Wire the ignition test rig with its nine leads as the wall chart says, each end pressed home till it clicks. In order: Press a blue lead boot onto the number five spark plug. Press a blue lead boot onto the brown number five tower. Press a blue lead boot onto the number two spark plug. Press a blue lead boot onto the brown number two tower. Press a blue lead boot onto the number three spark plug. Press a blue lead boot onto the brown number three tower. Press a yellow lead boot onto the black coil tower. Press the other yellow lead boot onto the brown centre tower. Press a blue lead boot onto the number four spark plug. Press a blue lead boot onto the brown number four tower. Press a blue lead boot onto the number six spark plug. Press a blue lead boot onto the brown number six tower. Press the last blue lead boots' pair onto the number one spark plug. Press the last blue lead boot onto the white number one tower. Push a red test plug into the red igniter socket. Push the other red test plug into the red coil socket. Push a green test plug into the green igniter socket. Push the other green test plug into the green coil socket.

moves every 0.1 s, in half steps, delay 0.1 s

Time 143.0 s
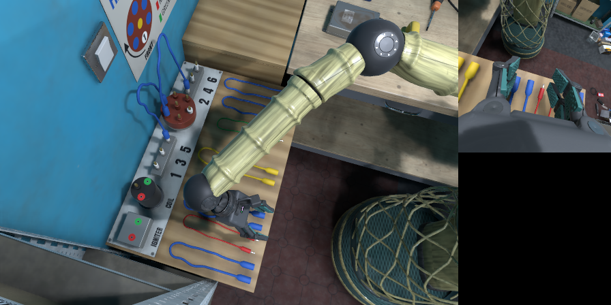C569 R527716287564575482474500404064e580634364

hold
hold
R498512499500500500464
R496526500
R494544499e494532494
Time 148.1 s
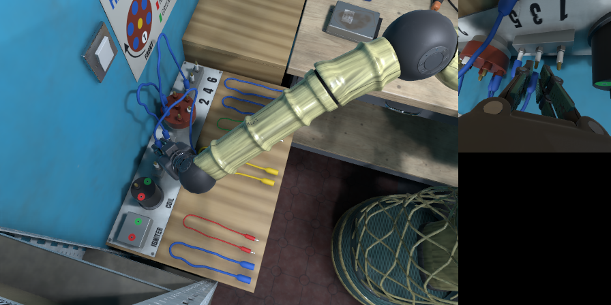C569 R459707337450569553427500432017e584608344

hold
hold
hold
hold
R500508500498498499500
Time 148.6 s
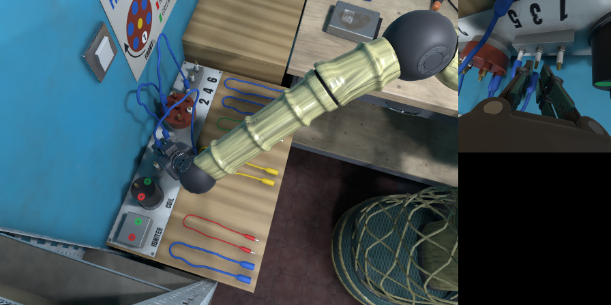C569 R459707336450569553427500432017e584608344

R499516502
R499522502
R500524500
R501526498
R503530499
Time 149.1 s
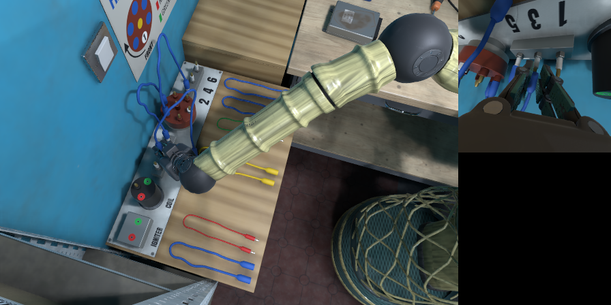C569 R459711337450569552428500431017e583610344

R500532500e496520507
R500534500e495522509
hold
R500524500
R500512500496500495500
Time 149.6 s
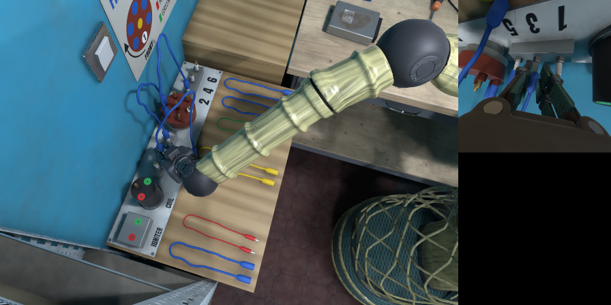C569 R459713337449567553428499431017e583612343

R500500500
R500498500
R500496500
hold
hold
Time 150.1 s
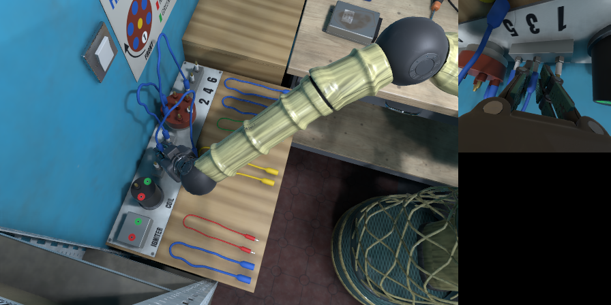C569 R459713337450569552428499431017e583611344

R500498500500500500510
hold
hold
hold
R505498496
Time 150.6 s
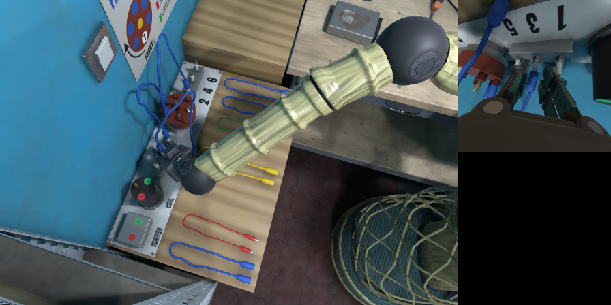C569 R459713337450569552427499431027e583611344

R512496488
R525490478
R540484468
R556474469498500496500e520450505
R571466483494500494500e529438525
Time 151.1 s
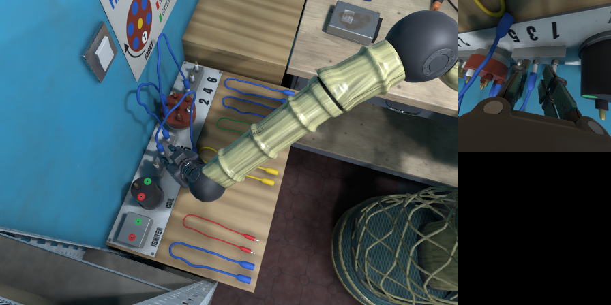C569 R465710331450569552428499431027e585606342

R580458499492500493500e538426537
R588454509492500490500e545424546
R582456512493500489500e544432548
R565468512494502491500e534452540
R541480506496502495500e521472527
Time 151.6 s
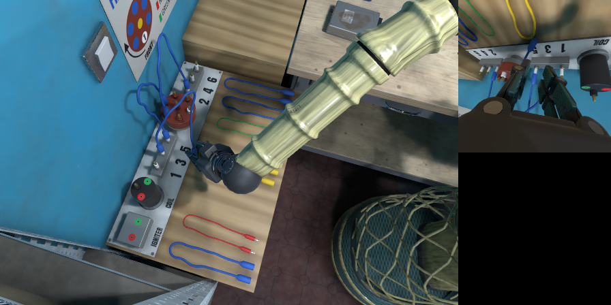C569 R486700331454575547428500430027e595587351

R517492503e509488512
R504498500499500497500
hold
hold
hold
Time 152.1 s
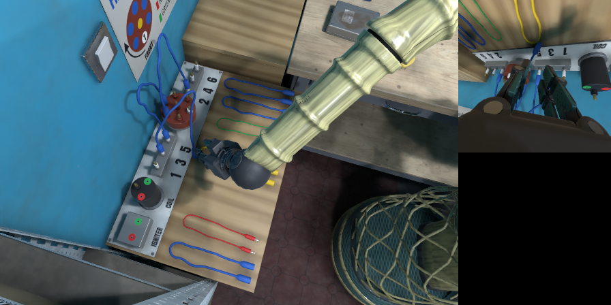C569 R490698332456577546428500431027e598583355

hold
R498522503490500494522
R498546508477500488500
R493572515464500483500e482562587
R492582514458498481500e482582606
R494576513461498483500e486582599
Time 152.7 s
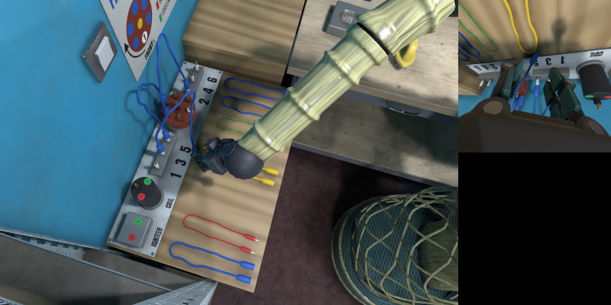C569 R489709333463588530427493432049e595595371

R497556510470498489500
R498530503481498493500
hold
hold
R501500498
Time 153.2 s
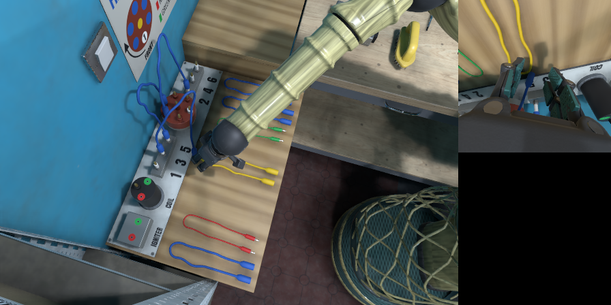C569 R488720335470595512428486432049e594605381

hold
R500500500
hold
hold
R494508506498498499483
R487520511
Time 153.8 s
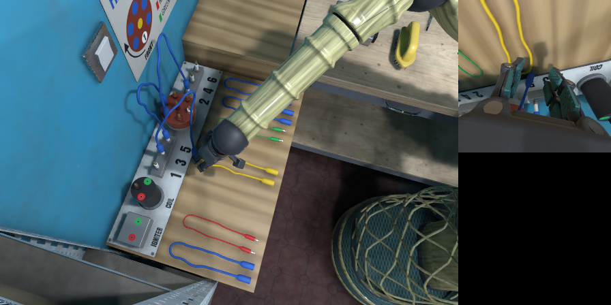C569 R488720335470595512428486432049e594605381

R477532519498500499500
R473538521497500498500
R477532519
R483524516e491530506
R491512506
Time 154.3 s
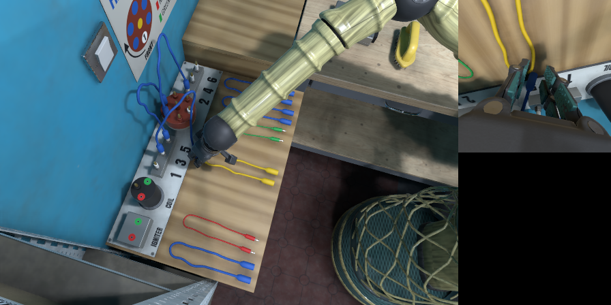C569 R483728340471595510428485432032e592613382

R498504503
hold
hold
R500500500
hold
hold
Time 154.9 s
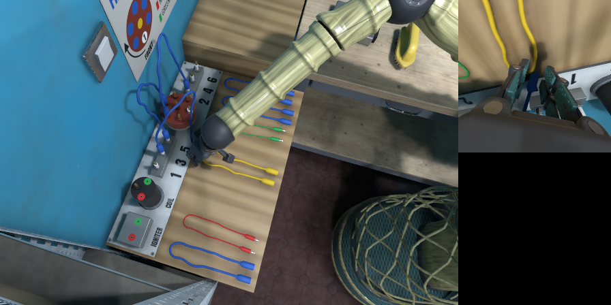C569 R482729341471595510428485432032e591615383

hold
R501500498500500500468
hold
hold
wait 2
R500500500
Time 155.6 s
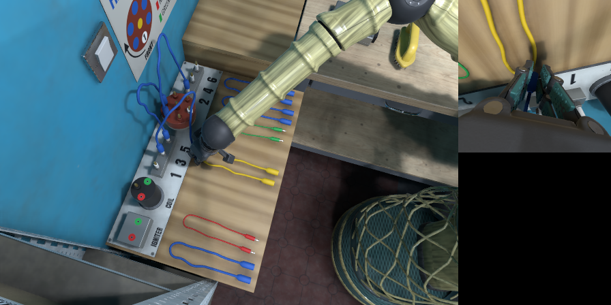C569 R482729341471595510428485432017e591615383

R499488502
R501466503500498500500
R506444518506492501500
R516430547514484504500e534450532
R525426571519476507500e548440548
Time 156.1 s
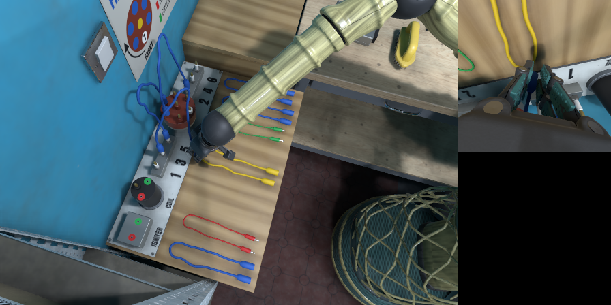C569 R482723343470595511430486430017e593611384

R527426587522472511500e557436556
R527428591522470513500e563438557
R525432590522468513500e565444558
R510438583519470511500e557462553
R481450570513474510500e535488542
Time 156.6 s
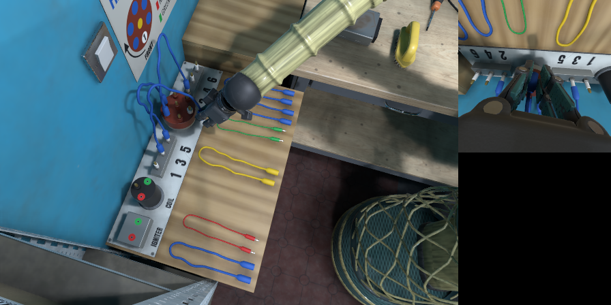C569 R490704365457588519452495412017e609595398

R449466558508478507500e509516527
R418478542505482503500e482540510
R411490530502486501500e466554498
R421504522501492503500e462552489
R445510513
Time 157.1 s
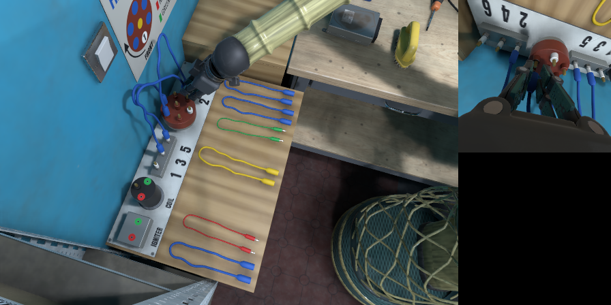C569 R476695379450585516470500405017e610600404

R474506505
hold
hold
hold
hold
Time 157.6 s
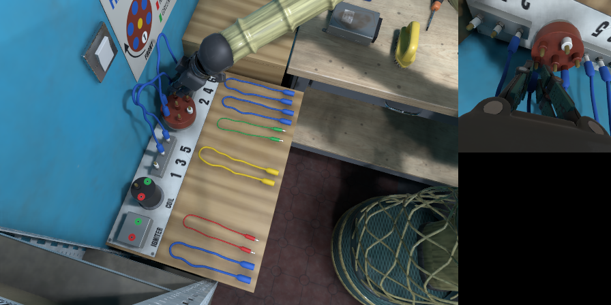C569 R469696382448584515471500404017e606605402

hold
hold
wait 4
R501506498
R502516497
R502524497
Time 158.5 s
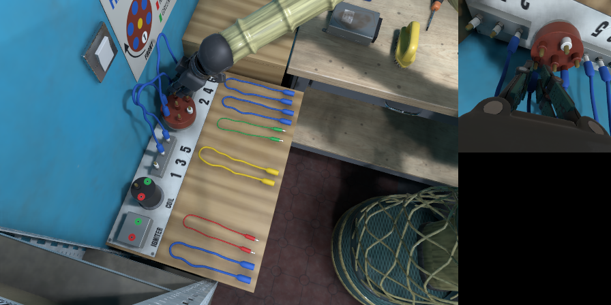C569 R468697382449584515471500404017e606605402

R501526498
R500526500
R501528498498498499500
R499530497498498499500
R498532499
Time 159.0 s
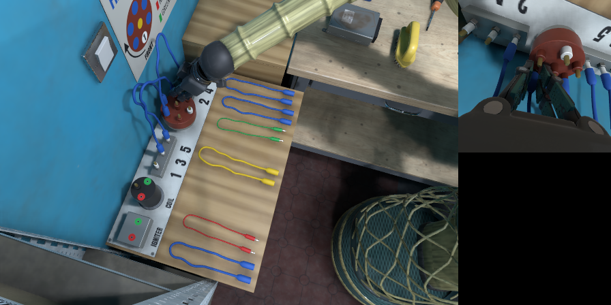C569 R469702382448584515472500404017e605607402

R498530499
R498522499
R498512499e499514506
R498500499e500510507
R498496499e500506504
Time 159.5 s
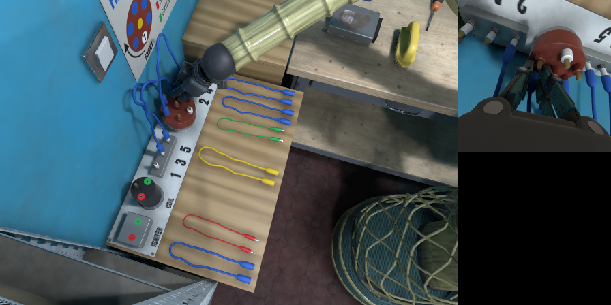C569 R469703382447583515472500404017e605607402

Re499504502
R499496497
hold
hold
R499496497500500500510
R499496497500500500509
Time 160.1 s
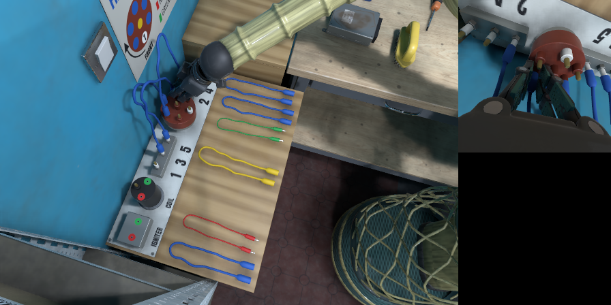C569 R469703382449585515472500404017e605608402

hold
hold
R503498499
R508492498
R518480494
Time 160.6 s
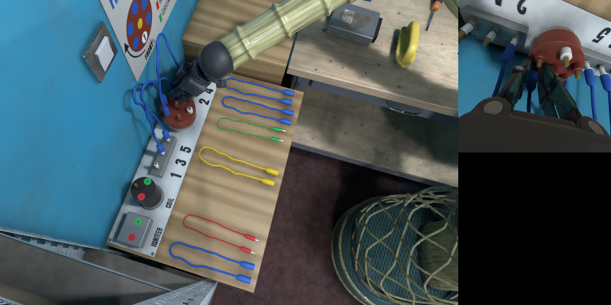C569 R469703381449585515472500404026e605607402

R530468493
R542458488
R552452485e539456521
R564456480499500497500e544456524
R578464480498500492500e547456524
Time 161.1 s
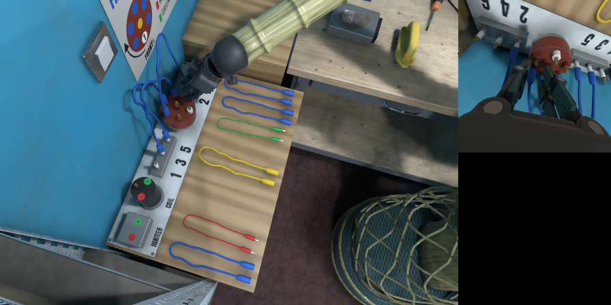C569 R479693378448584515472500404026e614596407

R576474478498500492500e543462522
R563482482498500492500e534472518
R542492488e522484511
R519498495
hold
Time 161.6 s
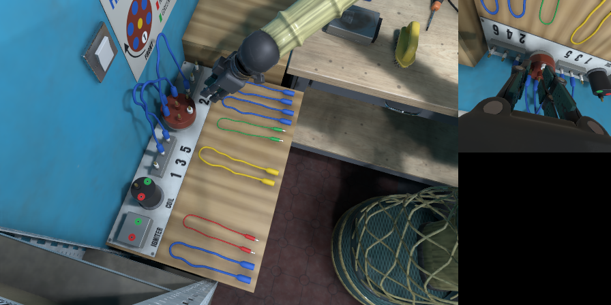C569 R495688374452587513472499404026e622589410

hold
hold
R501498498
hold
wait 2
R509504489498500492538
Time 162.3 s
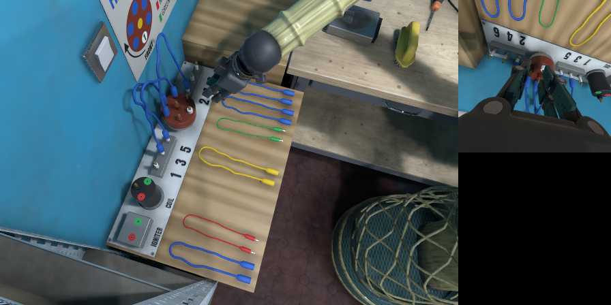C569 R495688374453587513472499404026e622589410

R519512476496500484500
R535524458493502470500
R548536440489502456500e466530486
R563544424485502444500e454542479
R571550414482502437500e445552471
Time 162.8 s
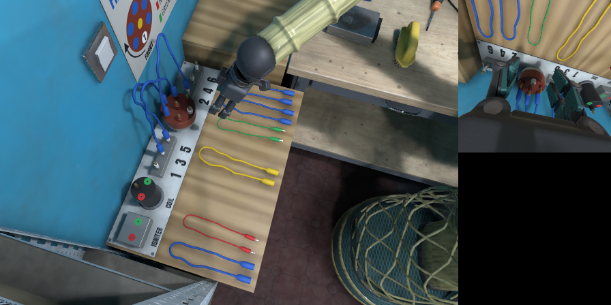C569 R504694363477597507471500404064e615595407

R576550410481504435500e441560466
R575550407481504435500e438566460
R576550410479502434500e437572457
R576550410479502434500e439582458
R571546414480502436500e442588460
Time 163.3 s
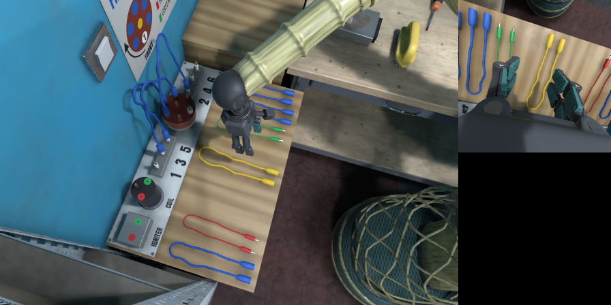C569 R521706341529595490468499405064e603608399

R567542421482504440500e450586463
R554534434485504451500
R541526452487502464500
R523512474492500479500
hold
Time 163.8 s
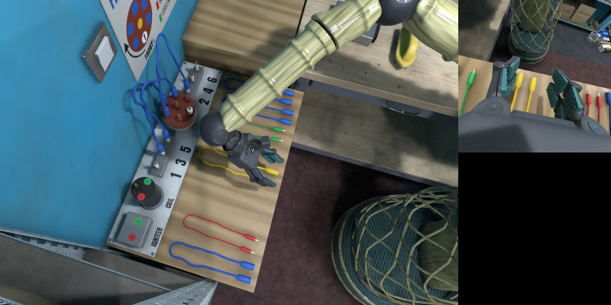C569 R536716322568569475466500406064e592626391

R501500498
hold
hold
hold
hold
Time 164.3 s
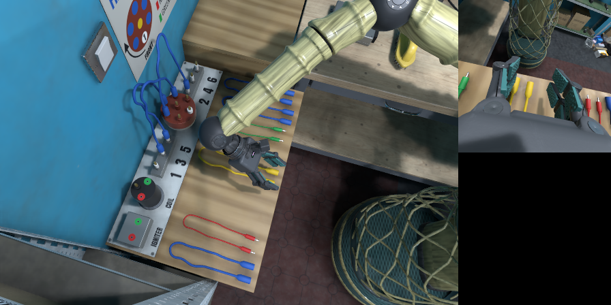C569 R537716321570566474466500406064e591628390

R498512499500500500464
R497526498500498500500
R497544498499496497500
R498552496499496497500e486538484
R498548496e491536492
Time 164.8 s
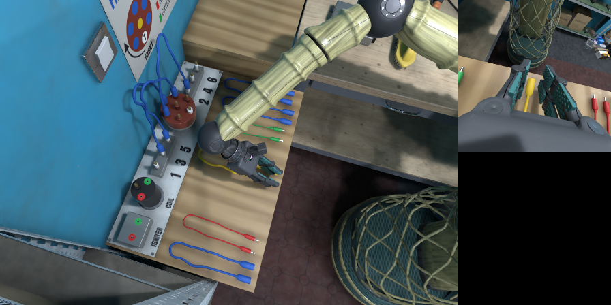C569 R536723321571565475468500405028e589632388

R498534499
R500516500
hold
R501502498
hold
R500500500500498500500
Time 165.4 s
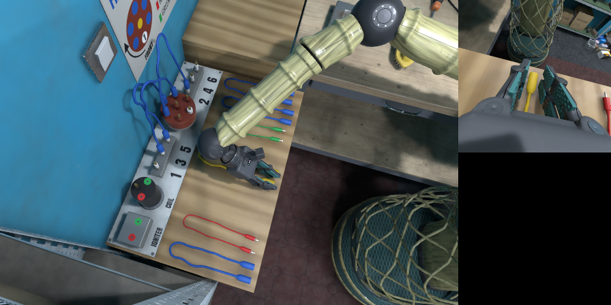C569 R536729320572565476468500405028e587637387

hold
hold
R500500500500500500472
hold
hold
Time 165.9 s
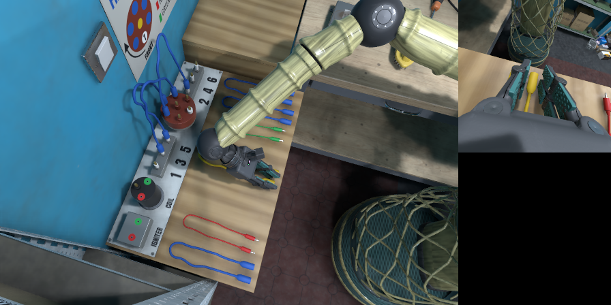C569 R536730321572565476469500405018e587637387

hold
R501496498
R500478500501500503500
R497456501501502505500
R484444504507504523500
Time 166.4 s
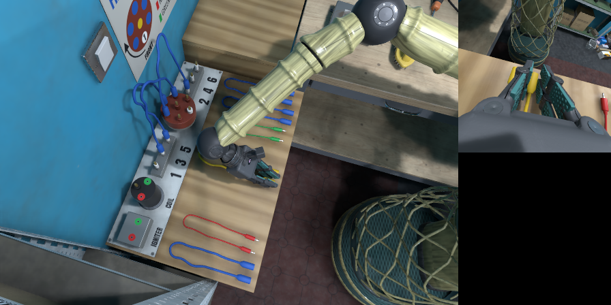C569 R536727321571566476469500405017e588636387

R470444507513506543500e533412527
R460448511519508558500e542398530
R459456510522510565500e546392521
R456460511523510566500e547390507
R457460509524510564500e546390490
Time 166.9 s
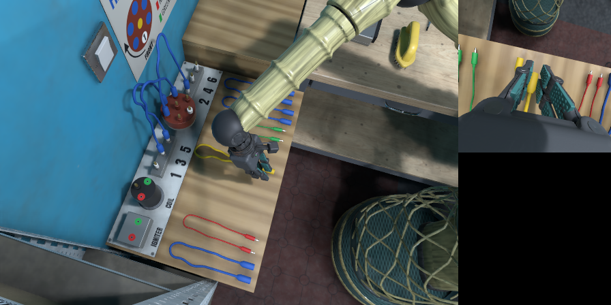C569 R526713324528595488461500408017e599607392

R457462509526510565500e543388472
R458466507529510564500e538390448
R456470506530510563500
R455472505530510563500
R456472504529510560500e524402356
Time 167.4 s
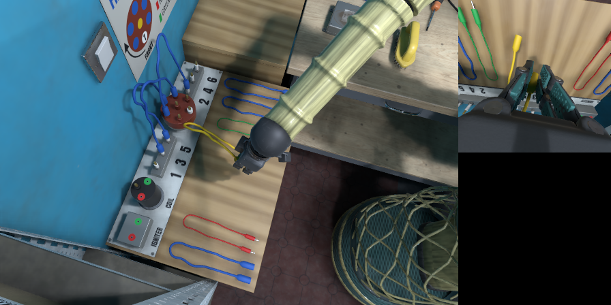C569 R515705326477597511454499411017e606585382

R457470502531512554500e517426342
R453456493524520541500
R449440481518530528500
R443434463512538514500
R442440446506542506500e473526421
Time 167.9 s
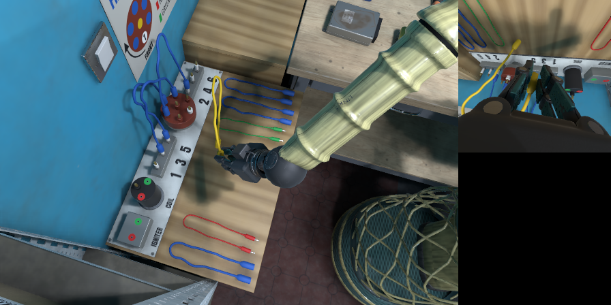C569 R502692324450578538438499421017e610568347

R439462423502542501500e456550422
R437486410503538499500e447570410
R435502411503532499500e446582408
R434508425502526501500e449588422
R432512454501516503500e456584445
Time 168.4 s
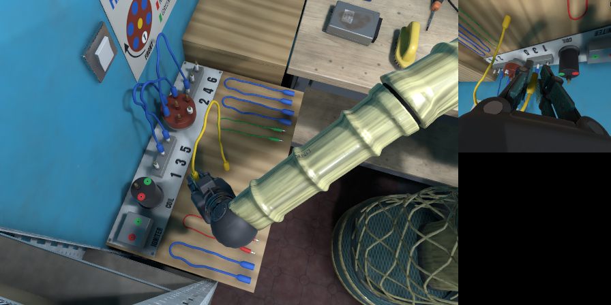C569 R485686304467577554415500447017e598582325

R428516480501508503500e461582464
R425516496e461580476
R425518501e464580483
R424518505
R425516508
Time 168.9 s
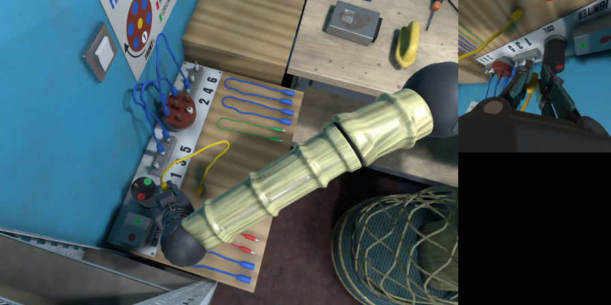C569 R463690300470577556412500453017e585610315

R427514512
R432514515
R444512515
R459510513502500501500
R476504509
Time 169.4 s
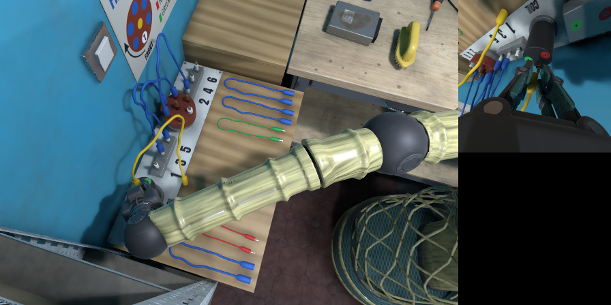C569 R448693304470577556412500452017e580632309

hold
hold
R499498502
hold
hold
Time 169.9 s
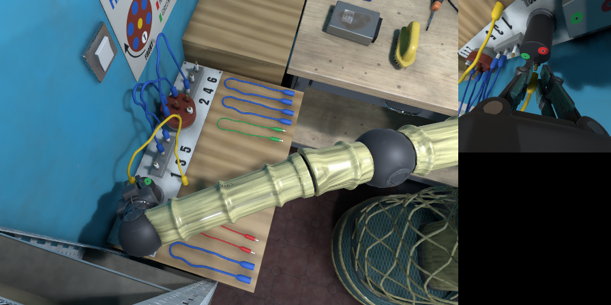C569 R446693304469577556412500452017e579643306

hold
hold
hold
hold
hold
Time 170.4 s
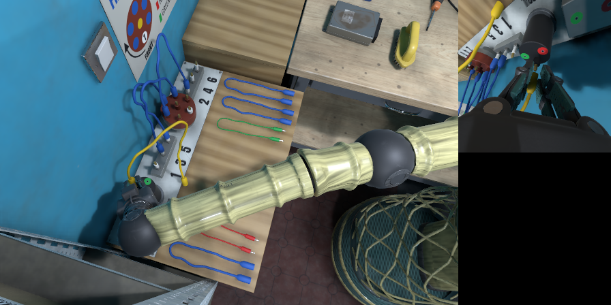C569 R446694304469577556412500452017e579643305

hold
R502508501
R500516500
R499520502
R500522500
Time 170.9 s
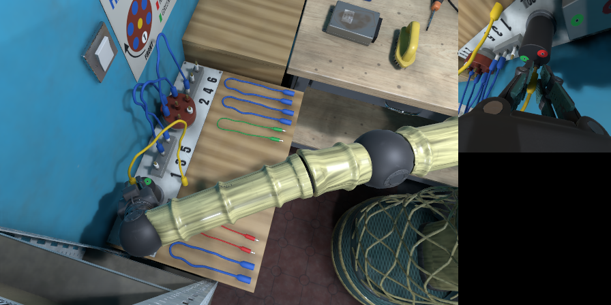C569 R446696304469577556412500452017e579644306

R503524499
R503528499500498500500
R502528501
R502532501
hold
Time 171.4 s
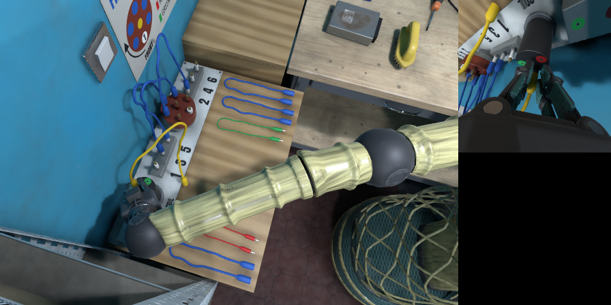C569 R446700305467575557413499451017e579643306

R502522501
R500510500
R500500500
R502496501
R502496501
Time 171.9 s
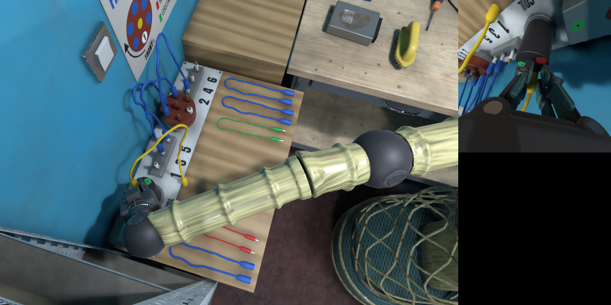C569 R446700305468576557412500452017e579644306

hold
hold
hold
hold
R502496501500502500510
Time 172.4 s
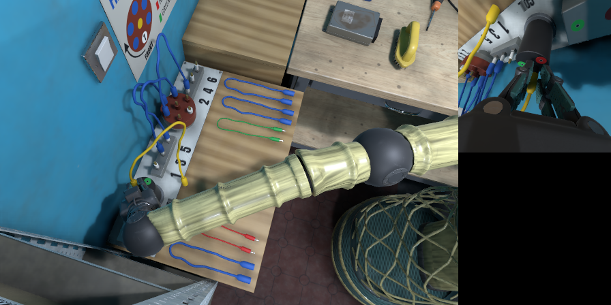C569 R446700305469576556413500452017e579643306

R503496499500502500509
R503496499500500500500
hold
R499498497502498501500
R502488492510488506500
